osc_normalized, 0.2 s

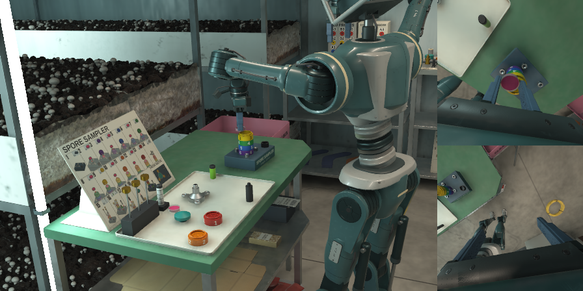R 354 -326 1315, 0 0 -100, 0 -100 0, 110. L 510 91 1028, 0 0 -100, 74 -67 0, 38. Base. Camera -866 1485 1653, 69 -64 -34, -69 -72 -6

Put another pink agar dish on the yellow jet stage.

[0.000, 0.000, 0.000, 0.000, 0.000, 0.000, -1.00, 0.010, -0.131, 0.007, -0.013, -0.006, -0.041, 0.36, 0.000, 0.000, 0.000]
